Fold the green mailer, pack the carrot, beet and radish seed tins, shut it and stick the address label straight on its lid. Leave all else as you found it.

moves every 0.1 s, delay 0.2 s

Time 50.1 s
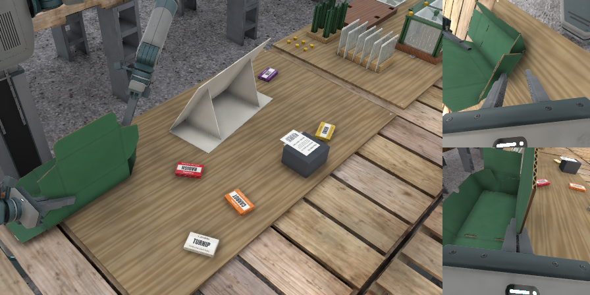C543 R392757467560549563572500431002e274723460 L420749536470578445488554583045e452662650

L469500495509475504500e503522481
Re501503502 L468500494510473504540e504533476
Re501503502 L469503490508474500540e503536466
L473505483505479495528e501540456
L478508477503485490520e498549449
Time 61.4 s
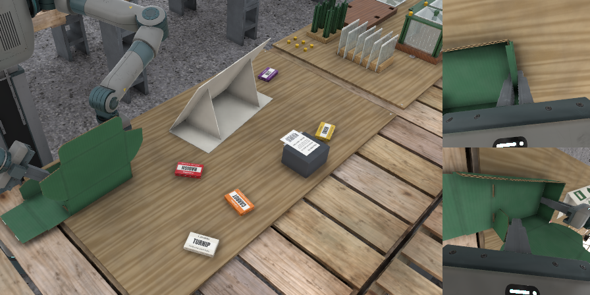C543 R378748477557575532554436554000e259718456 L416769517502600499570499571009e444679594

R426506520
R443519522
R468537522
R489550520
R503544506
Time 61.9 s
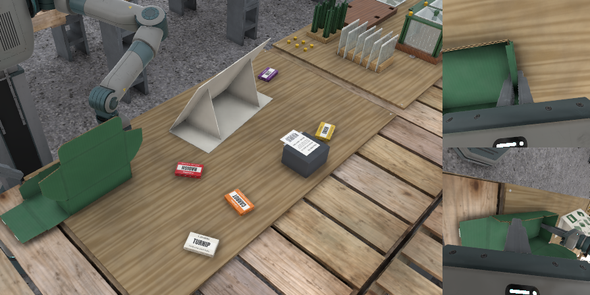C543 R349749483547577544554436554000e235711456 L416769517502600499570499571009e444679594

R511528490
R520512476
R530503471
R542500477
R550499487
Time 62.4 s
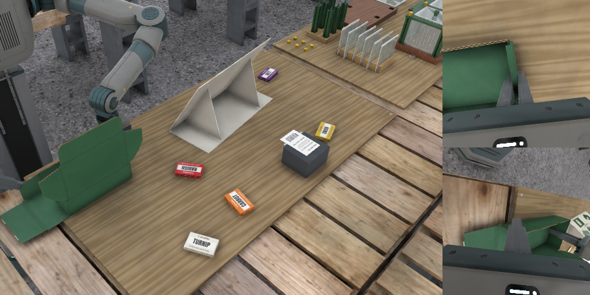C543 R351762482546576546554435554000e235716459 L416769517502600499570499571009e444679594

R551499503
R548498517
R538498528
R528498535
R516499538
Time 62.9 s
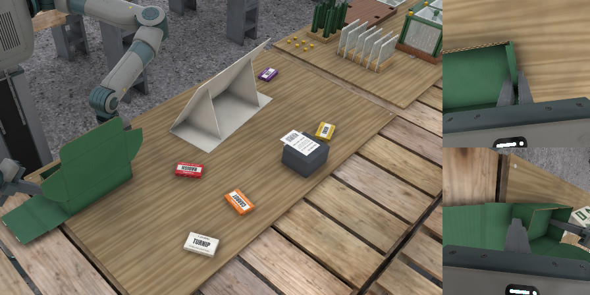C543 R369763480545576546554436554000e252720458 L416769517502600499570499572009e444679594

R506499539
R499499535
R495499528
R495500519
R496498510
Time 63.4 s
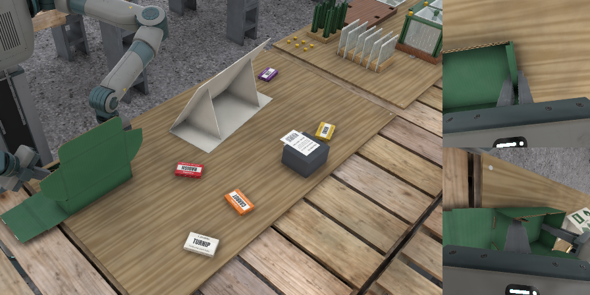C543 R374762493546577545554436554000e259723459 L416769517502600499571499571009e444679594

R500486498
R502473485
R499460465 L500501500499498501500
R492456447 L500501501499499502500
R481463434 L501500501497499504500
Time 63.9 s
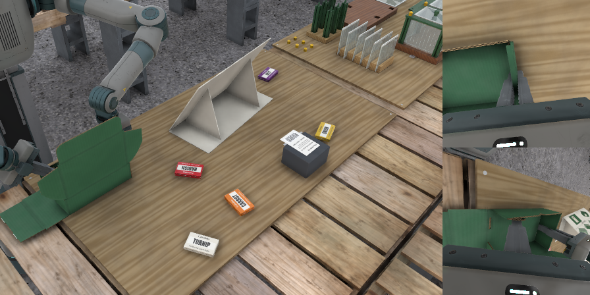C543 R373758494546577545554436554000e259723459 L416769517502600499571499570009e444679594

R471476427 L501499501495499505500
R462491426 L501499501494499506500
R456503429 L500499502494500507500
R455510438 L500499502495500506500
R457513449 L500499502496500505500
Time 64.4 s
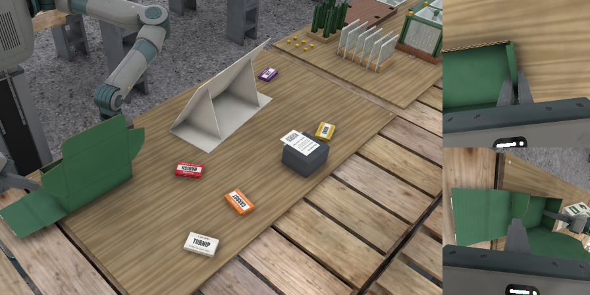C543 R365748468546576545554436554000e253713454 L416769517497600494570506571009e446680598

R469510467
hold
R493502494
hold
hold
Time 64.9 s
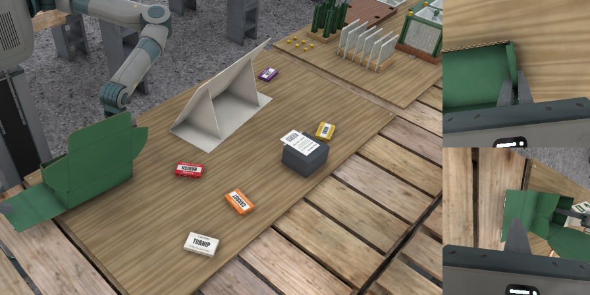C543 R352752452546576546554435554000e243710454 L416769517492599490570513571009e447681602

hold
hold
hold
hold
L500500503
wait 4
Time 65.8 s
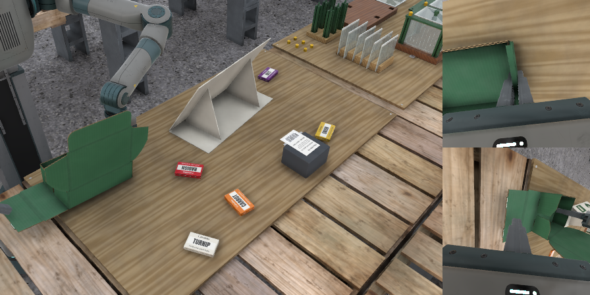C543 R351752452546577545554436554000e242710454 L416769517492599490570513570009e447681603

R492509493493500507500
R484519485487500513500
R481530482484500516500
R483537484485500515500
R489540490490500510500
R494538495494500506500
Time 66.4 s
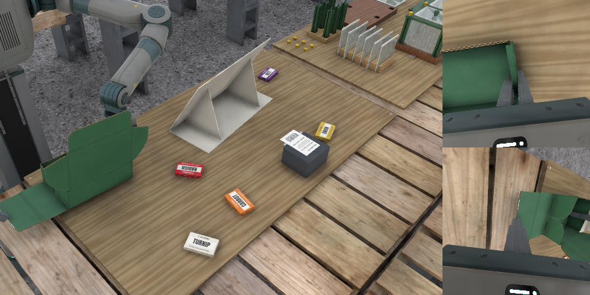C543 R347758448536586536561449561000e243708453 L416769517492599490570513570009e447681603

R499529501
R503519505 L500499501
R508509510500500500500
R511502513501500498500
R512494513504500496500 L500499501501500499500
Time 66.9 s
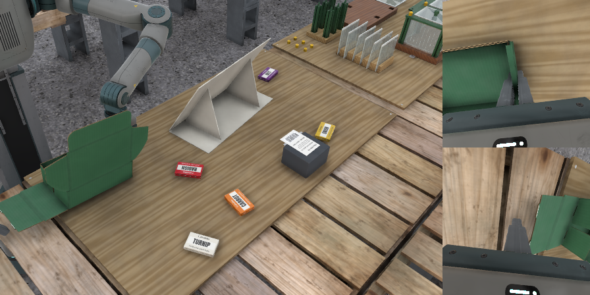C543 R346770446530590530564457564000e245711454 L416769517492599490570513570009e447681603

R510487512506500493500 L500500501503500497500
R511479512510500490500 L499500501505500495500
R512474514512500487500 L499501500506500494500
R515468516512500488500 L498501500506500494500
R517465520510500490512 L498501500506500495500
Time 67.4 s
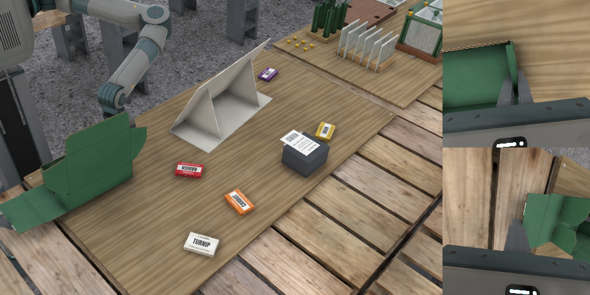C543 R350767450536586536561449561000e245713455 L417769518496600493570508571009e447681601

R521461522505500495500 L498501500
R523460525501500499532
R526463528496500504500
R529468531492500508522
R532475534488500511500
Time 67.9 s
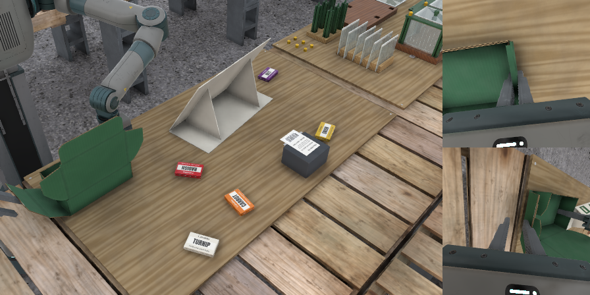C543 R357754457544578544555438556032e246712454 L417769517502600499570499571009e444679595

R533482534486500514518
R530490532484500516500
R526496528483500517506
R522502523482500518500
R518506519481499518500
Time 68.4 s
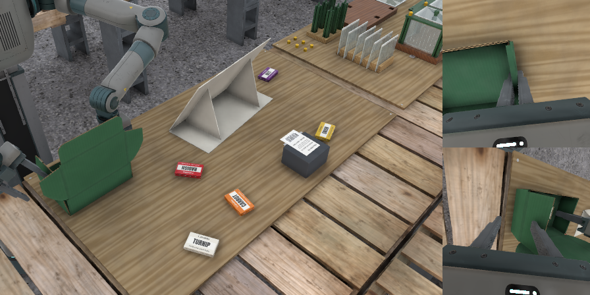C543 R369746469530591530564458564077e264707451 L416769517502600499570499571009e444679594

R514509515481499518500
R510510511482499517500e555479507
R506515508485500514500e542479505 Le497499496
R503520505490500510500e529486505
R502525503494500506500
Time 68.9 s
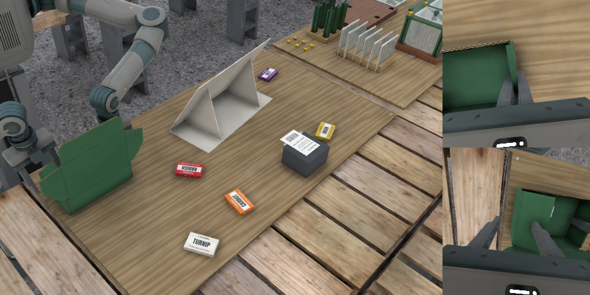C543 R375749476507600507570490571077e287701452 L416769517501600499570499571009e444679594

R502528503497500503496
R503529504499500501500
R504530505500500500480
R503530505
R501528503500500500484
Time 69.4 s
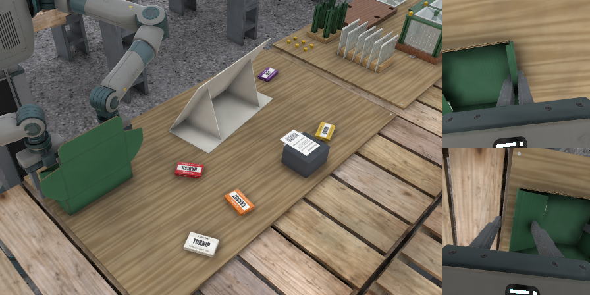C543 R377758477500600500571500571059e295699454 L416769517501600499570500571009e444678594

R498521500
R496513497500500500485
R494506496
R494503496500500500490
R494501496499500501490
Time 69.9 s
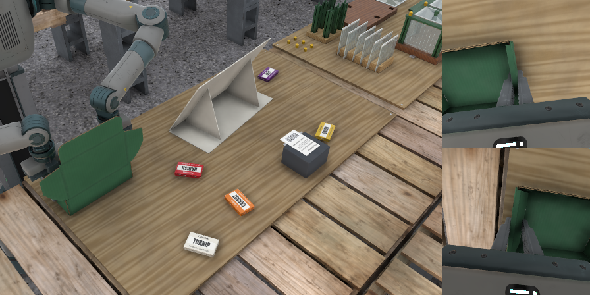C543 R377766477501600500571499571026e295703456 L416769517501600499570500571009e444678594

R494501496498500502490
R495500497498500502490
R496500498498500502491
R497500498499500501492
R497500499498500502493
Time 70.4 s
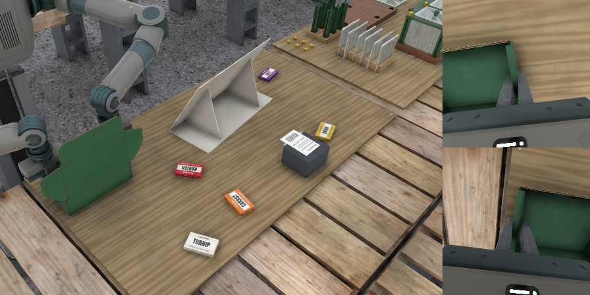C543 R376766476501600501571498571015e293703455 L416769517501600499570500571009e444678594

R498501500499500501495
R499501500499500501495
hold
hold
R499501501500500500507
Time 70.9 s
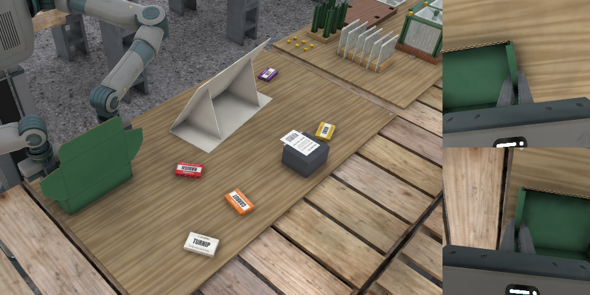C543 R375766476500600500571500571008e293703455 L416769517501600499570500571009e444678594

R499503501
R499505501
R499507501
R499510501
R499513501
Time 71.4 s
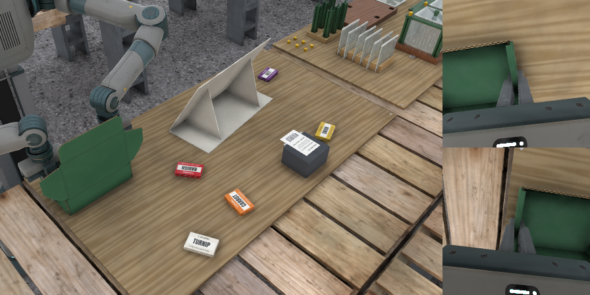C543 R375766476500600500571500571009e293703455 L416769517501600499570500571009e444678594

R499515501500500500507
R499516501
R499515501
R499513501
hold
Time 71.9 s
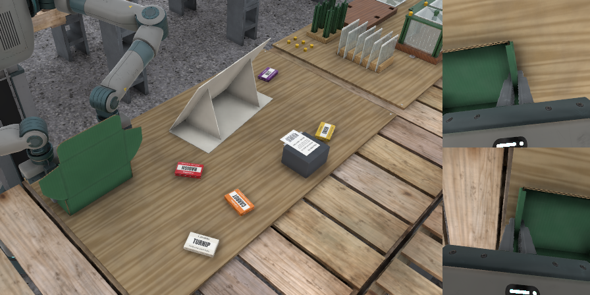C543 R376768476500600499571500571009e293704455 L416769517501600499570500571009e444678594

hold
hold
R498507501
hold
hold
R500499500500500500500 L500500500500500500500
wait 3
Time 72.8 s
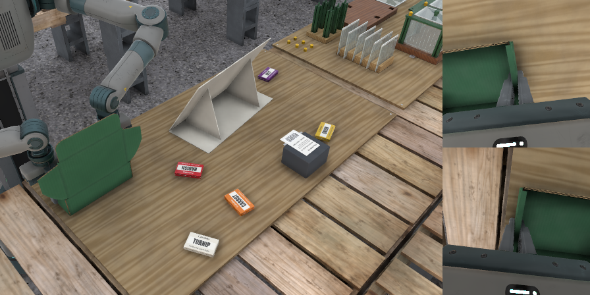C543 R376769476500600499571500571009e293704455 L416769517501600499570500571009e444678594

R499499501 L499499501
hold
hold
hold
R499499501500500500525 L499499501500500500525
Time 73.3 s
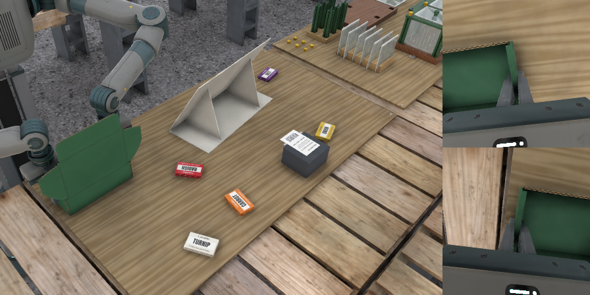C543 R376769476500600499571500571009e293704455 L416769517501600499570499571009e444678594

hold
hold
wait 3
R499496501 L499495501
R499482501 L499481501
R498465501 L499463500
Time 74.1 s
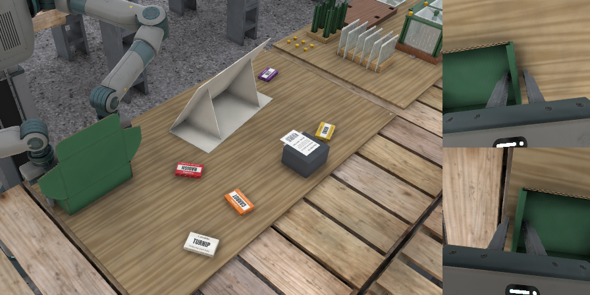C543 R376769476500600500571500571034e293704455 L416769517501600499570499571034e444678594

R498449501 L499449500
R495441500501501501497 L499444501
R485439497503504501497e504478495 L503450505e502471505
R474442492506509501497e480463485 L509458510501499500505
R468453488511518500500e465468483 L524465520501497500500
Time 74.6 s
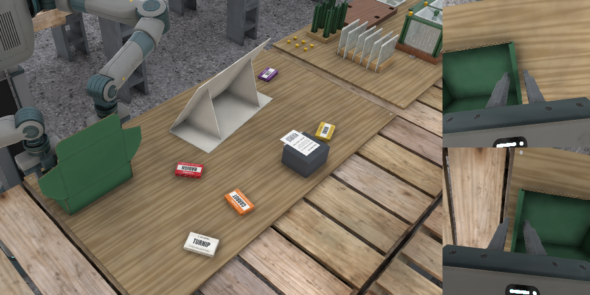C543 R375757476501600500571500571031e293698453 L416757517501600499570500571034e445671595

R469463484515525500496 L539470530500492500516
R475474482518530500500 L556475535500486500500
R482480479519532500496 L567482534500479501530
R490485476519532500500 L576490521500474501500
R495488474520533500496 L580496505500470501513e502501509
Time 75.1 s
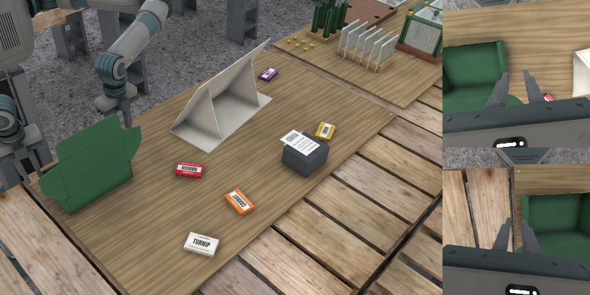C543 R365739471502599513585491552024e282688448 L426743524502600499566499576048e449663606

R499490473520533500500e482504498 L580502488500469500500
R501492473520533500496e484505499 L579506476500470499507
R504493474519532500500 L572511466500475499500
R505495476518531500497 L565517461500480499500
R508496476518531500500 L552524462500486499500
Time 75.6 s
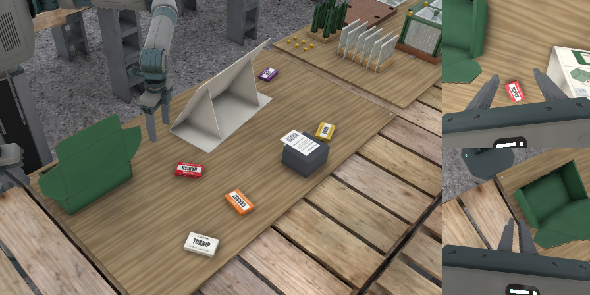C543 R363735461513593535598484508012e272689447 L456741526500600500533500594084e450663610

R511495475518531500500 L540529467
R515496475518532500500 L525528478
R518497475519533500492 L514522487
R525499477519533500500 L505514495
R532502479518532500500
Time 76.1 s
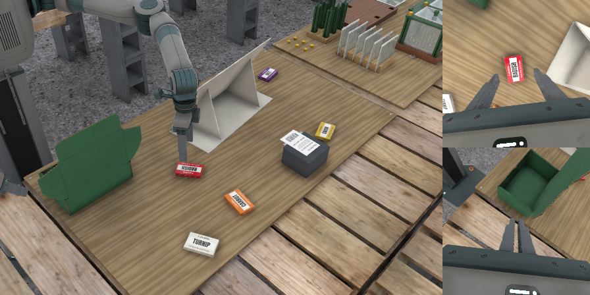C543 R367733451530582548592488464008e267692447 L476750513499600501515499599084e443671590

R539504485514525500500
R541506492
R535506500
R526505506
R515502507
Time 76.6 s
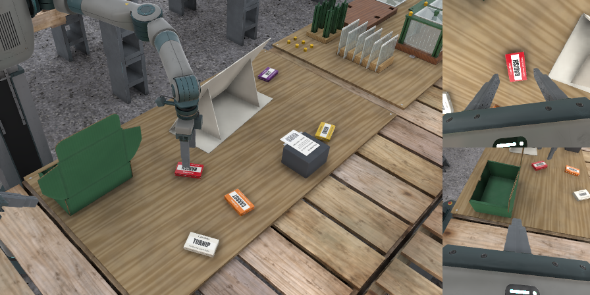C543 R379734444548571551573500431000e270696448 L478754511500600500515500599084e442673588

hold
hold
hold
hold
hold
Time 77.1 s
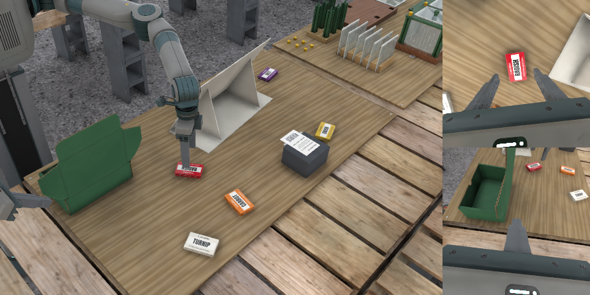C543 R386736445550571550571500430000e276697449 L478754511500600500515500599084e442673588

L499499502 B500501500
R499499502 L498499504 B501502498
R499499503 L497499506500499500500 B503504496
R498499504500499500500 L496499507 B504506495
R498500504 L495500509500498500500 B505508494
R498499505500498500500 L493500511 B506509493
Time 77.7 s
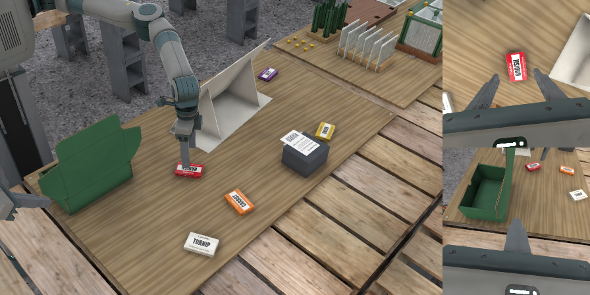C543 R385736445550571550570500429000e276697449 L478754511501600500515500599084e443673588

R497498506500498500500 L491499513499498500500 B507510491
R496499506500497500500 L490499514500498500500 B508511490
R496499507500497500500 L489499515500497500500 B508512490
R496499507500497500500 L489499516500497500500 B509513489
R496499508500497500500 L488499517500497501500 B509514489
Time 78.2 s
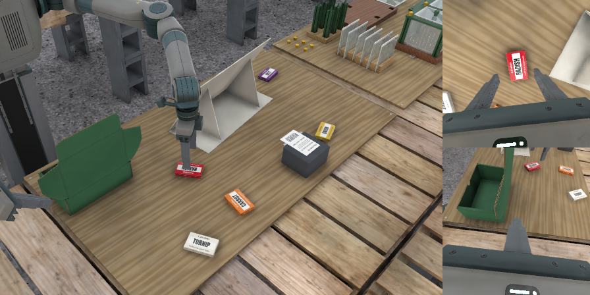C543 R386736444550571550570500429000e277697451 L478754510501600500516500599084e451673591

R495499507500497500500 L488498518500497501500 B509514488
R496499507500497500500 L488499518500497501500e506496516 B509514488
R495498507500497500500 L488498518500497500500 B509513488
R495499507500497500500 L488499517500497500500 B509513489
R495499507500497500500 L488499516500497500500 B509512489
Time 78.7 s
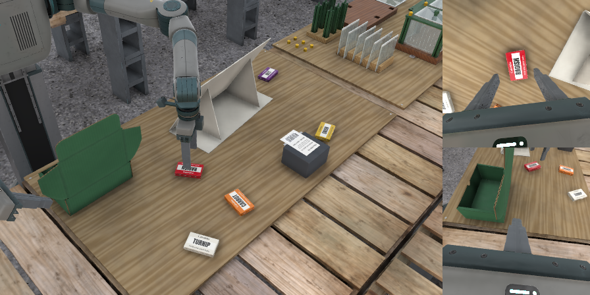C543 R386736445550571550570500429000e278697453 L479754510501600500516500599084e462672593

R495499506500497500500 L489499515500497500500 B508512490
R496499506500497500500 L490499514500497500500 B507511491
R496499505500497500500 L491499513 B506510492
R497498505 L491499512500498501500 B505508493
R497499504 L493499510500498501500 B504506494
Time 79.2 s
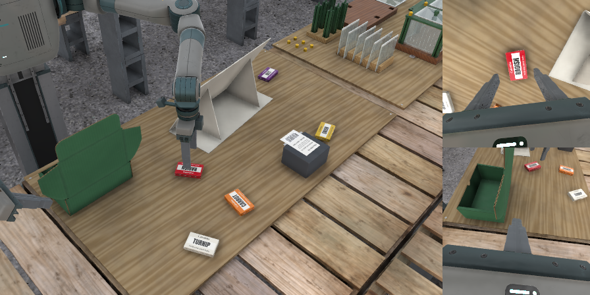C543 R386736445550571550570500429000e279697455 L479754510501600500516500599084e472670594

R498499503500499499500 L494499508 B503505496
R498499503 L495499505 B502503498
R499499502500499500500
hold
hold
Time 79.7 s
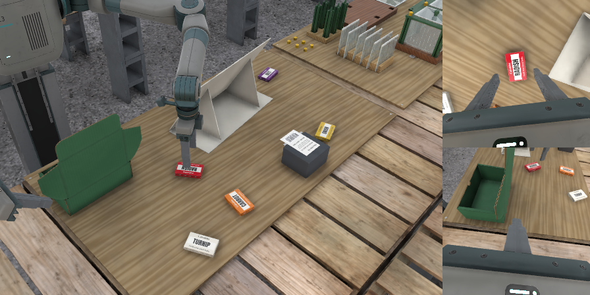C543 R386736445550570550570500429000e280698457 L478754511500600500515500599084e476670595

hold
hold
L500514501
L500529501500501500500
L500539501
L500540501
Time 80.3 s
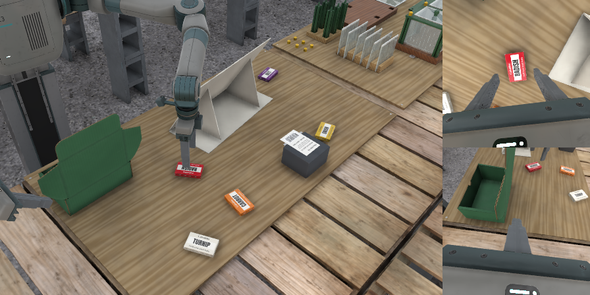C543 R386736445550571550571500429000e280697456 L478754511500600500515500599084e476670595

L500533501
L499526502
L499517501
L499511501
hold
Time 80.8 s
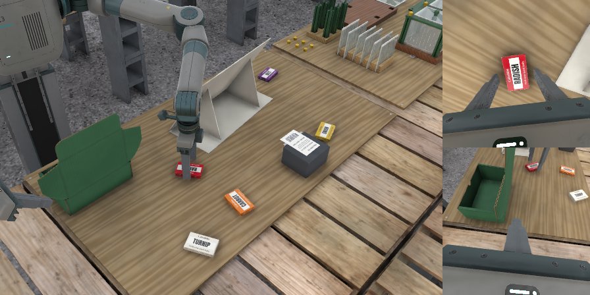C543 R386736445550571550571500429000e280697456 L478768511500600500516500599084e475678594

L500502501500500500460
L500500501500500500460
L500500501500500500460
L499499501500500500490
L499499501500500500490
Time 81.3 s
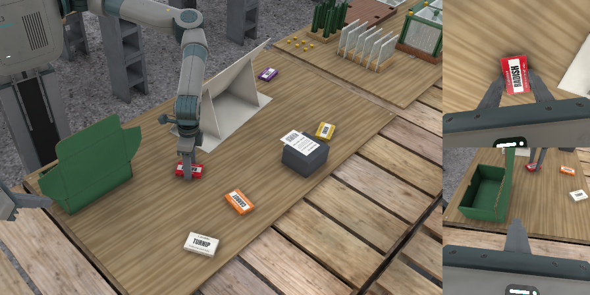C543 R386736445550571550571500429000e280697456 L478771511500600500516500599055e475680593

L499499501500500500490
hold
L499495502
L498489503e500493498
L493479505e502488502
L487469510e505482509
L474458518e507477517
L461449526500501501500e509472522
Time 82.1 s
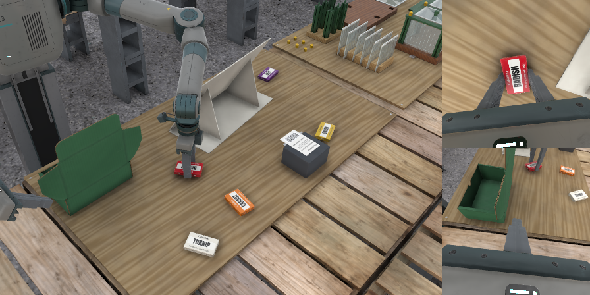C543 R386736445550571550571500429000e280697456 L477769512500600500516500599055e475678594

L449447533500504501500
L439452538500507501500
L433461540501512501500
L428469541501516501500e503484513
L424478539501520501500e500487503
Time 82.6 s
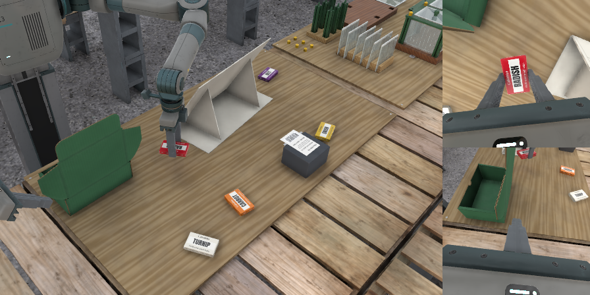C543 R386736445550571550571500429000e280698456 L463752521500600499519501598055e479668603

L420483535501522500500e497489491
L417489522501524501500e492493473
L415491507501524501500
L419494485501524501500
L424497466501523501500
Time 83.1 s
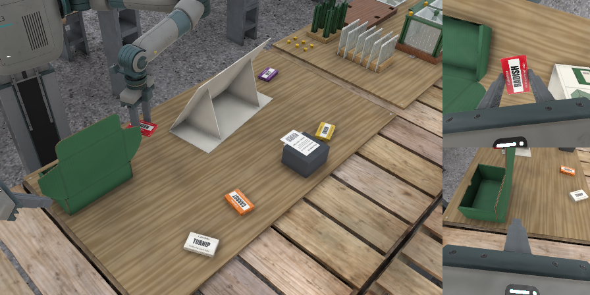C543 R386736445550571550571500429000e280698456 L435743534501600499542500591055e479663605

L434501449500520500500
L443505437500517500500e458505422
L453509429499512500500e455507428
L461511427e454509435
L472511436
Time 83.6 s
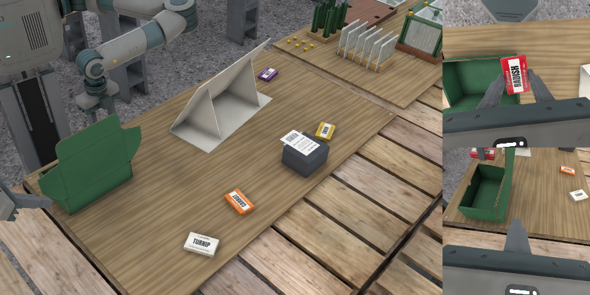C543 R386736445550571550571500429000e280697456 L407742521500600501566499575055e468663578

L481509450
L490506469
hold
hold
hold
